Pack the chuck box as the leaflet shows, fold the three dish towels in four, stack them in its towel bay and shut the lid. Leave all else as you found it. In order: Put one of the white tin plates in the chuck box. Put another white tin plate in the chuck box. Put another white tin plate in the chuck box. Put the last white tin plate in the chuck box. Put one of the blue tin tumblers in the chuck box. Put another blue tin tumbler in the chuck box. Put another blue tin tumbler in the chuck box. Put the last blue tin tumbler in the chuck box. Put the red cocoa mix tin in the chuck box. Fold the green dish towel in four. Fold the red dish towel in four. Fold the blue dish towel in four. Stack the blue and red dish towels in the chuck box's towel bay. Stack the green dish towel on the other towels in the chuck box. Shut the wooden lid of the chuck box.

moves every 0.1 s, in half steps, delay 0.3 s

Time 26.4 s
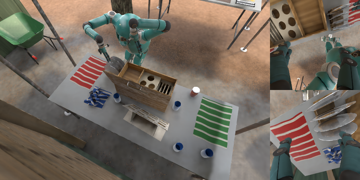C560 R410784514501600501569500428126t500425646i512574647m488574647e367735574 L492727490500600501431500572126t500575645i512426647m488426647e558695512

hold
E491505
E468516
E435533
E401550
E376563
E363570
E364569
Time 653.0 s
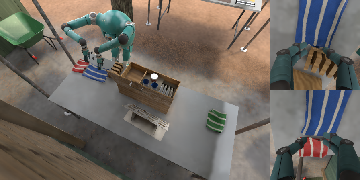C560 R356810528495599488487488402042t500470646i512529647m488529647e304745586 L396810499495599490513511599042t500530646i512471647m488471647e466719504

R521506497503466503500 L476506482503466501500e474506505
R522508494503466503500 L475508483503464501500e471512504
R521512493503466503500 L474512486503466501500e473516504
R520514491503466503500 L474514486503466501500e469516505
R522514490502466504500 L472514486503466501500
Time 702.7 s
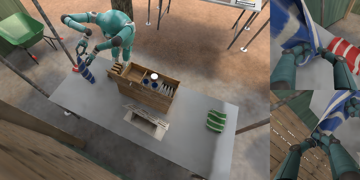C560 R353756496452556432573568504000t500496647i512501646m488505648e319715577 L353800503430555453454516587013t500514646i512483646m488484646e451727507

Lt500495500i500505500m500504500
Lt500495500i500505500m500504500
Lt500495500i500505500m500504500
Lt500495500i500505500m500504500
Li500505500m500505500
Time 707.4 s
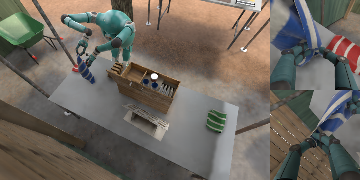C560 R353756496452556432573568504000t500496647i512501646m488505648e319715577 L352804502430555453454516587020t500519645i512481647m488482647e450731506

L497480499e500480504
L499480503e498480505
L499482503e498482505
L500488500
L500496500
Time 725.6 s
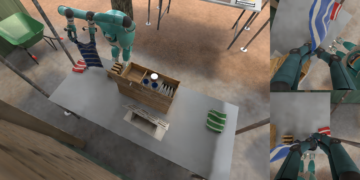C560 R345732518484593466408498538000t500498646i512503646m488504647e313703595 L393732518485598486490513599000t500503644i512497646m488497647e476689522

R487500466494502501500 L471498518503468507500e474504501
R487500466495500502500 L471500518503470507500
R487498466493500503500 L467500519506470508500
R489500466493500503500 L467502519505468506500
R489500466493500503500 L465500520505468506500e467498511
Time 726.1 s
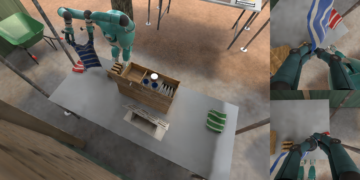C560 R340732509482591462408499540000t500498646i512503646m488504648e314705592 L387732522484597484461509592000t500503644i512497646m488497647e469688524

R489500466495500502500 L463498521505470506500e463506506
R490500465495500502500 L461500520506470508500
R492500464495500502500 L461502520506468508500
R495498465493500503500 L460498523506468508500
R499500465493500503500e513498485 L458500524505470506500
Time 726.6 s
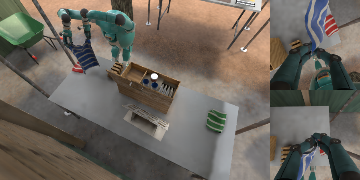C560 R337732500480588457408498540000t500498646i512503646m488504648e316706587 L377732528482597483436501577000t500502644i512497646m488498647e460687527

R499500465493500503500e515496484 L457500522505470506500i500523487
R501500464491500504500 L459500521508470507500
R504502465493500503500 L461500520508472507500
R503500479 L475500512502482505500
R501500493498500501500
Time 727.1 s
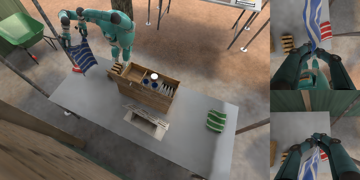C560 R336732490477585452408498540000t500498646i512503646m488504648e320706582 L366732533481597483417493555000t500502644i512496646m488498647e450686532

hold
hold
hold
L500500500
hold
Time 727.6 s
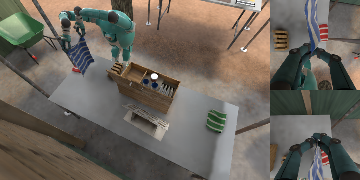C560 R337732485476583449408498540000t500498646i512503646m488504648e322707580 L360732536479596483410489543000t500502644i512496647m488498647e445687535

L500500500502498499500
hold
L500500500500500500500
hold
hold
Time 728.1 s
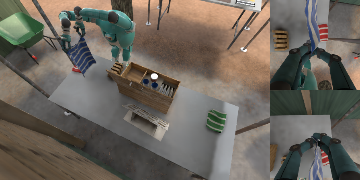C560 R336732485476583449408498540000t500498646i512503646m488504648e322707580 L361732536480596483410488543000t500502644i512496647m488498647e445687535

hold
hold
hold
hold
hold
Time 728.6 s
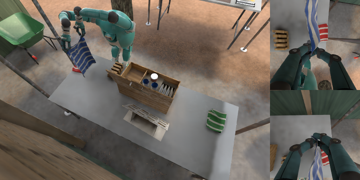C560 R336732485476583449408498540000t500498646i512503646m488504648e322707580 L361732536480596483410488543000t500502644i512496647m488498647e445687535

hold
hold
hold
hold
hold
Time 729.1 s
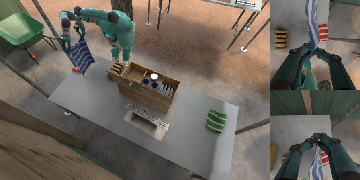C560 R336732485476583449408498540000t500498646i512503646m488504648e322707580 L361732536480596483410488543000t500502644i512496647m488498647e445687535

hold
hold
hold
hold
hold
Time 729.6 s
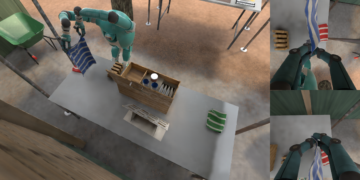C560 R336732485476583449408498540000t500498646i512503646m488504648e322707580 L361732536480596483410488543000t500502644i512496647m488498647e445687535

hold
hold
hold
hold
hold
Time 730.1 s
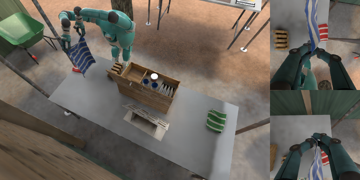C560 R336732485476583449408498540000t500498646i512503646m488504648e322707580 L361732536480596483410488543000t500502644i512496647m488498647e445687535

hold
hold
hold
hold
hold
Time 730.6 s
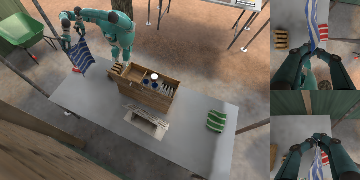C560 R336732485476583449408498540000t500498646i512503646m488504648e322707580 L361732536480596483410488543000t500502644i512496647m488498647e445687535

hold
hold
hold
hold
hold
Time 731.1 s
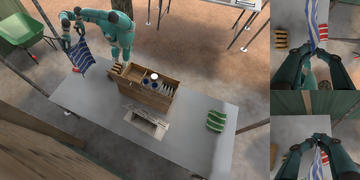C560 R336732485476583449408498540000t500498646i512503646m488504648e322707580 L361732536480596483410488543000t500502644i512496647m488498647e445687535

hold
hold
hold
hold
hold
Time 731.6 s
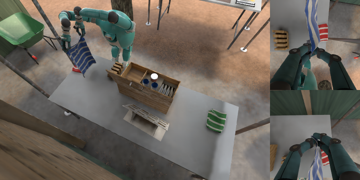C560 R336732485476583449408498540000t500498646i512503646m488504648e322707580 L361732536480596483410488543000t500502644i512496647m488498647e445687535

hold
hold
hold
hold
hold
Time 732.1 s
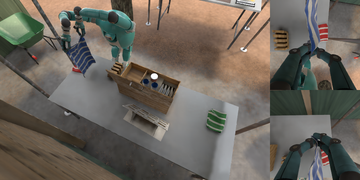C560 R336732485476583449408498540000t500498646i512503646m488504648e322707580 L361732536480596483410488543000t500502644i512496647m488498647e445687535

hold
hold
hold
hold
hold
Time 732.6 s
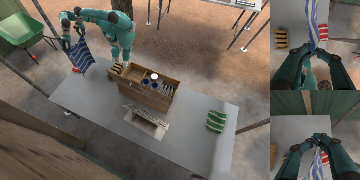C560 R336732485476583449408498540000t500498646i512503646m488504648e322707580 L361732536480596483410488543000t500502644i512496647m488498647e445687535

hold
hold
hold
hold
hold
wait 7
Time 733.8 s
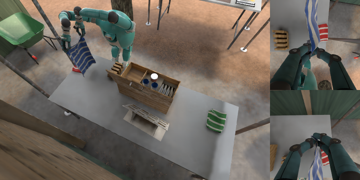C560 R336732485476583449408498540000t500498646i512503646m488504648e322707580 L361732536480596483410488543000t500502644i512496647m488498647e445687535

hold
R515500493 L515500495e511504486
R528500485497500499500 L530500489e525508473
R536500482 L536500483e531506472
R536498482497500499500 L536498483
R534498482497498497500 L535498486
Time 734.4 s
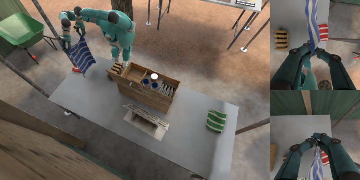C560 R337732485476583449408498540000t500498646i512503646m488504648e323707579 L361732536480596483410489543000t500502644i512496647m488498647e446687534

R532500483 L534500487
R534502482 L535500486
R534500482497500499500 L535500486
R534500482497500497500 L535500486
R534500482 L535500486
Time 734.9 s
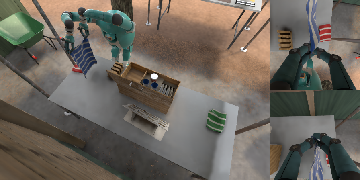C560 R347732480478582447408500539000t500498646i512503646m488504648e328707574 L371732532479596483410488543000t500502644i512496647m488498647e456688528

R533500481497498499500 L535500484
R534498482497498499500 L535500484
R532500483e527492488 L535500486
R532500483497500497500 L535500486
R534498482 L535498486
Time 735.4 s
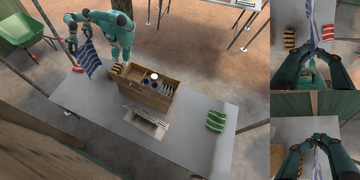C560 R356732475479581446408502539000t500498646i512503646m488504648e334707569 L381732528480596483410488543000t500502644i512496647m488498647e465688525

R534502482 L533500485
R534500482499498498500 L533500485e534500498
R534500482497498497500 L535500484
R532498483 L535498486
R534500482497500499500 L535500486
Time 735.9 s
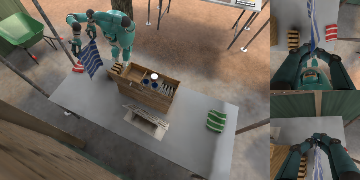C560 R365732470481581444408504538000t500498646i512503646m488504648e342706565 L390732524480596484410488543000t500502644i512496647m488498647e475689522

R534500482 L535500486
R533500481497498499500 L535500486
R533498481497498497500 L535500486
R530500484 L533500485
R520500491 L520500491
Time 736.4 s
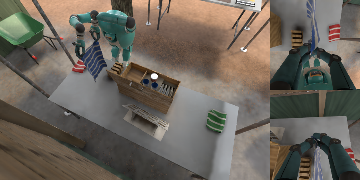C560 R374732465483580443407506537000t500498646i512503646m488504648e350707561 L400732520480597484410488543000t500502644i512496647m488498647e484690521

hold
hold
hold
hold
hold
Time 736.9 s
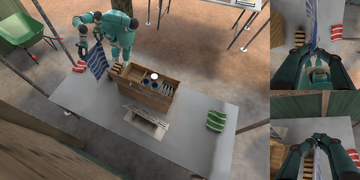C560 R380732462484580442407508536000t500498646i512503646m488504648e356708559 L406732517480597484411488543000t500502644i512496647m488498647e491692520

hold
hold
hold
hold
hold
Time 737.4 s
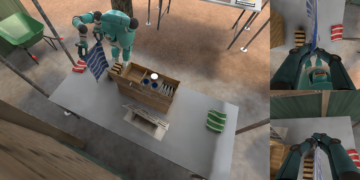C560 R380732462484580442407508536000t500498646i512503646m488504648e356708559 L406732517480597484410488543000t500502644i512496647m488498647e490692520

hold
hold
hold
hold
hold
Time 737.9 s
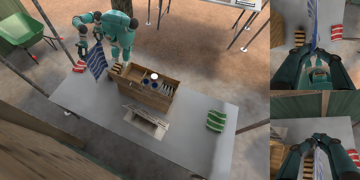C560 R380732462484580442407508536000t500498646i512503646m488504648e356708559 L406732517480597484410488543000t500502644i512496647m488498647e490692520

hold
hold
hold
hold
R487514506 L487514506
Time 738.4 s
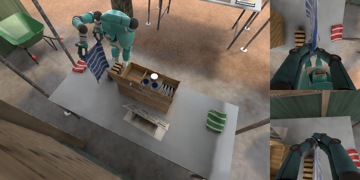C560 R380732462484580442407508536000t500498646i512503646m488504648e356708559 L406732517480597484410488543000t500502644i512496647m488498647e490692520

R475530512 L475528513e480496500
R466536513 L467534515
R466532513503502501500 L467532515
R469530514e466504511 L468532517497500499500
R469532514505500502500e468502512 L468532517
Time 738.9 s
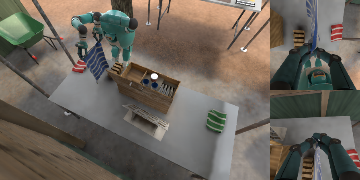C560 R378735463484580442407508536000t500498646i512503646m488504647e351709560 L404735519480597484410488543000t500502644i512496647m488498647e488692520

R467530515505500502500 L468532517
R467530515505502502500 L467530515500498500500
R466534513505502502500 L467532515
R466532513505502502500 L467532515499500498500
R469534514 L470534516
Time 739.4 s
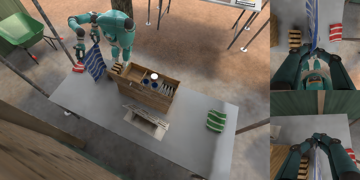C560 R369743467482581444407506537000t500498646i512503646m488504647e342711563 L395743523480596482410490543000t500502644i512496647m488498647e479692519

R469534514503500501500 L470532516
R471534513503500501500 L470534516
R470536511503502501500 L472534515
R470536511503502501500 L471534513
R470534511504500500500 L471534513e467508504
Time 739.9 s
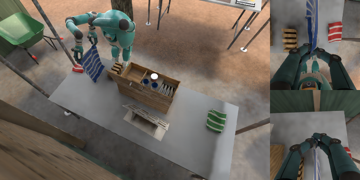C560 R360752471481583448408503539000t500498646i512503646m488504647e333715565 L386752527482597482410491543000t500502644i512496647m488498647e469693519

R471534513504500500500e479508512 L472536515e468506506
R471536513503500501500 L472536515e466512502
R473532512501500502500 L472534515e467510504
R471538513503500501500 L472536515502500499500e465512505
R470534511504502500500 L472534515
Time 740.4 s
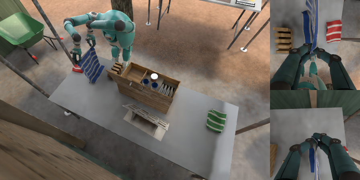C560 R352763475480585451408501539000t500498646i512503646m488504647e327719568 L378762530482597482410491543000t500502644i512496647m488498647e459696519

R470534511 L472534515
R471538513503500501500 L472536515
R471536513503500503500 L472534515
R470536511 L472536515
R470534511503500501500 L471536513
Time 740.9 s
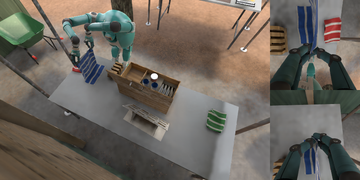C560 R344772478479586453408499540000t500498646i512503646m488504647e321722572 L370771534482597482410491543000t500502644i512496647m488498647e449699521

R471536513504500500500 L472534515
R471534513 L470534516502500499500
R471536513503502501500 L472536515
R470536511503502501500e489508509 L472536515
R470536511503500501500 L472534515
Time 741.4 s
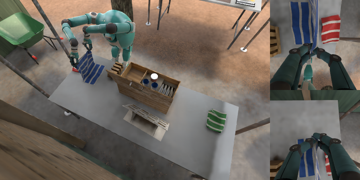C560 R336781482478587455408497540000t500498646i512503646m488504647e315727575 L362781537482597482410491543000t500502644i512496647m488498647e440704523

R471534513503500501500 L472536515
R471536513504500500500 L472536515
R472532511 L472532515
R483522506503500501500 L483520510
hold
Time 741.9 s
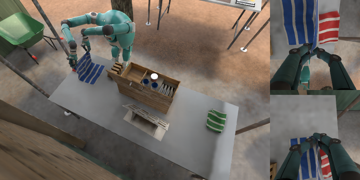C560 R329791486477587457409495540000t500498646i512503646m488504647e312730579 L354791541483597483410492543000t500502644i512496647m488498647e430711526

R500500500
hold
hold
hold
hold
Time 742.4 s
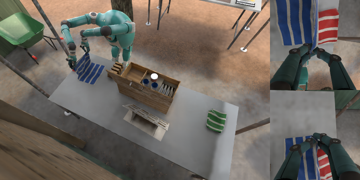C560 R325796488476588459409494540000t500498646i512503646m488504647e310732580 L350795543483597483410492543000t500502644i512496647m488498647e426714528

hold
hold
hold
hold
hold
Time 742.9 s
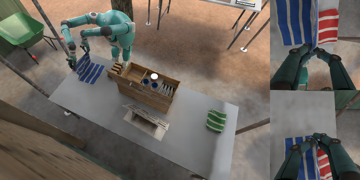C560 R325796488476588459409494540000t500498646i512503646m488504647e310732580 L350795543483597483410492543000t500502644i512496647m488498647e426714527

hold
hold
R511514495502502505500 L508516498503500503500
R520532491506504508500 L514534498506500504500
R527540488507504510500 L522540494506500504500
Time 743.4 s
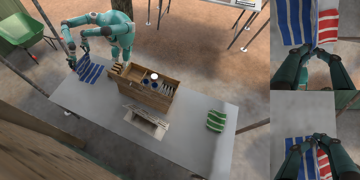C560 R325796488476588459409494540000t500498646i512503646m488504647e310732580 L350795543483597483410492543000t500502644i512496647m488498647e426714527

R527538488504502509500 L523536494503500503500e515504484
R527536488503502507500 L525534493502500504500
R527534488502502505500e530510469 L527534492502500504500
R529532487502502504500 L531534490
R531532486502502504500 L532532492503500501500
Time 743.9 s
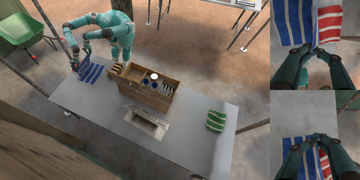C560 R329803486470588463410487542000t500498646i512503646m488504647e315736573 L354803542480597486410488542000t500502644i512496647m488498647e429717523

R529536487502502504500 L532534492503500503500
R529534487502500504500 L529532491
R529534487502500504500 L531532490501500502500
R529532487500500504500 L531532490501502502500
R529532487500502504500 L532532492503500503500
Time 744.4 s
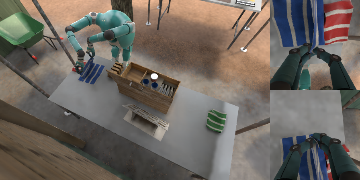C560 R337813483466587466411482543000t500498646i512503646m488504647e322740566 L361812539477597488411485542000t500502644i512496647m488498647e433719519

R531534486502502504500 L530534493
R531534486502500504500 L529532491501500502500
R528534485500500504500 L532534492501502502500
R526534486500502504500 L532532492502500504500
R529534487502502504500e543520478 L532532492
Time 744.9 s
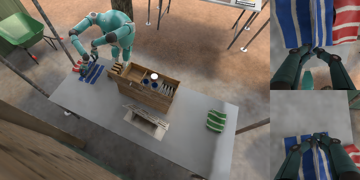C560 R345822480462587467412478543000t500498646i512503646m488504647e330746560 L369821536475596489411482542000t500502644i512496647m488498647e438723514

R529532487502502504500 L530532493503500501500e518516485
R528532485502500504500 L531534490503500501500e517514488
R526534486502500505500 L531532490502500504500e520516486
R526530486 L530530493e523522483
R518522492 L520522500e513516490
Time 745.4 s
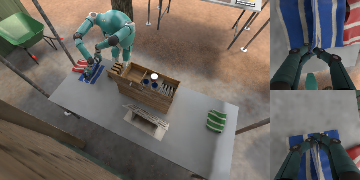C560 R353831477459586468414475544000t500498646i512503646m488504647e340753554 L376830533473596490412480542000t500502644i512496647m488498647e443728510

L507506501e506504495
R498496496498500501500 Le502498499
L502502504502500499500
hold
hold
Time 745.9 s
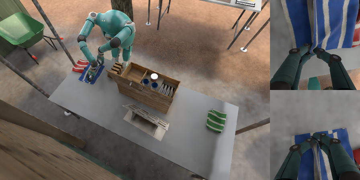C560 R358837474457585469414472544000t500498646i512502646m488504647e349758552 L382835531472595491412478542000t500502644i512496647m488498647e446731507

R508500494501502502500 L509502500501502502500
R517502490 L516504497502502504500
R522504486501500502500 L522506494503500503500
R520504486502500504500 L520506495503500503500
R518504487 L518504496502500505500
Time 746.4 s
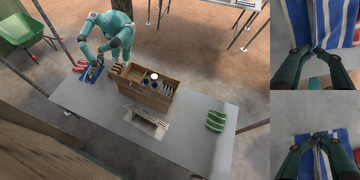C560 R359838474456585470415472544000t500498646i512502646m488504647e350758551 L382836531471595491412478543000t500502644i512496647m488498647e447732507

R518504487501502502500 L519504498
R511500491501500502500 L513502500503500501500
hold
R497498497 L502500504
hold
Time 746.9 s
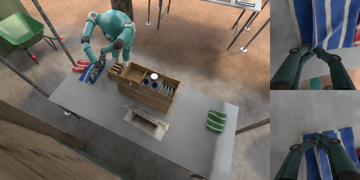C560 R365839472454584471416469544000t500498646i512503646m488504647e359762550 L387837529468594493413474542000t500502644i512496647m488498647e454734504

Rt500528481m500476486 Lt500476484i500523487
Rt500518488i500488493m500485491 Lt500485489i500514491m500513491
Rt500498497i500504499m500502497 Lt500504498i500497497m500496497
Rt500483500i500516501m500515499 Lt500517502i500486500m500484500
Rt500481500i500518501m500517499 Lt500520503i500484501m500482501
Rt500481501i500517501m500515500 Lt500520503i500485501m500483501
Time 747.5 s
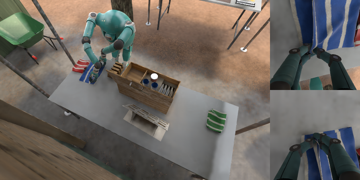C560 R366839471454584471416469544000t500497646i512503646m488504647e360762550 L387838529468595494413473542000t500502644i512496647m488498647e455734504

Rt500492500i500508500m500507500 Lt500508500i500493500m500492500
Rt500499500i500502500 Lt500501500i500498500m500498500
Rm500499500 Li500501500
Lm500502500
Lm500501500
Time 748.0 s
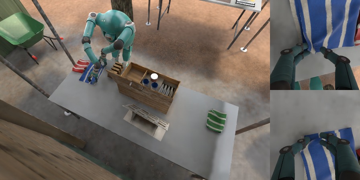C560 R365839471454584471416469544027t500477645i512521646m488521646e360762550 L388838529468595494413473542027t500523646i512479646m488479647e454734504

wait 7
R516490493499500498500 L514494492499500498500
R531480486498500496500 L526486486498500495500e515474500
R532470488498498495500 L528478485497500493500e511464504
R521464493498496492500 L523472487497500493500e506460508
R508456498498494490500 L513466490498500490500
